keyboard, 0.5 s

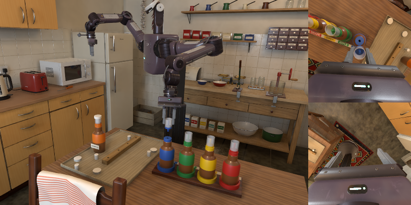R -495 151 1776, 0 100 0, -33 0 94, 110. L 80 393 968, -4 96 -29, -99 0 12, 33. Base. Camera 646, 1 29 96, 100 -3 0

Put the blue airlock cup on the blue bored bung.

L> a2 f5 s14 x8
